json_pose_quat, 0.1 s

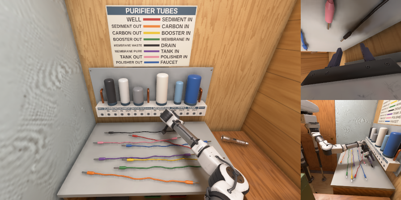R 938 -191 64, 55 -44 -71, 63 78 0, 56. Base. Head 0 28. Camera 261 0 619, 88 0 -47, 0 -100 0
{"arm": {"position": [0.938, -0.191, 0.064], "rotation": [0.358, 0.310, 0.871, -0.128], "gripper": 0.056}, "base": [0.000, 0.000, 0.000], "head": [-0.001, 0.489]}

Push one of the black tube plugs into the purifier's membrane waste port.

{"arm": {"position": [0.943, -0.194, 0.039], "rotation": [0.357, 0.314, 0.870, -0.129]}, "head": [0.001, 0.490]}
